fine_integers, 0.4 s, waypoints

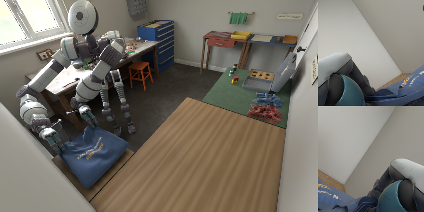R 910 -227 108, 66 39 -65, 56 33 76, 2, tips 21 45 155, 30 68 156, 6 66 155. L 757 -61 99, 64 39 -66, -56 -35 -75, 0, tips 20 -43 154, 31 -65 155, 6 -58 153. Base. Camera 1555 243 797, -76 15 -63, 25 96 -8
90985,-22729,10768,12475,21972,10119,171,2135,4504,15487,2950,6798,15590,600,6631,15541,75700,-6069,9870,-20545,11409,-5198,0,1968,-4335,15435,3055,-6464,15543,558,-5754,15300,0,0,0

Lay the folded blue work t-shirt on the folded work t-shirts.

89579,-24030,8503,12271,21631,10523,0,2292,6958,14661,2911,5253,15016,673,5926,15156,74168,-7125,7677,-20322,11014,-5185,0,2310,-6773,14672,2872,-5032,14995,636,-5546,15172,-9,18,5
